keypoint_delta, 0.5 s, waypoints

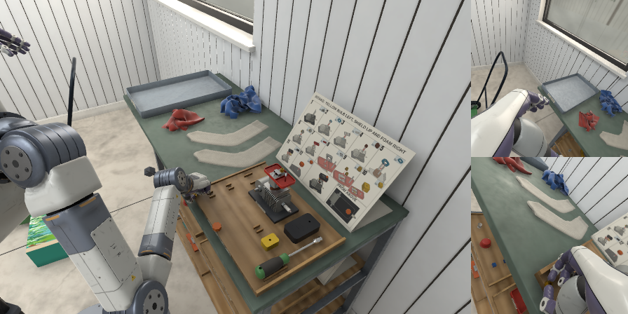R -138 728 675, 3 100 7, 47 -8 88, 1, tips 17 35 106, 19 57 108, 6 44 69, -10 41 61, -21 41 55. L -706 302 927, 76 64 8, 19 -11 -98, 96, tips 15 12 123, 21 -106 124, 4 -106 125, -13 -107 122, -28 -104 102. Camera 739, 0 63 78, 100 0 0

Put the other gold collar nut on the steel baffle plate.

R508451500502500502495501495t500502499i500498499m500500500r500499501l500500500 L500500500
